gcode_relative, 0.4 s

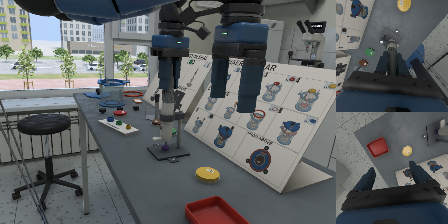R 617 -318 216, 0 0 -100, 0 100 0, 94. L 562 -86 198, 0 0 -100, -84 -55 0, 25. Base. Camera 402 -701 304, 24 93 -27, 97 -24 5

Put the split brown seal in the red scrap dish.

T2 G91 G1 X-0.3 Y-0.7 Z4.9 A0.0 B0.4 C10.1 S0.2
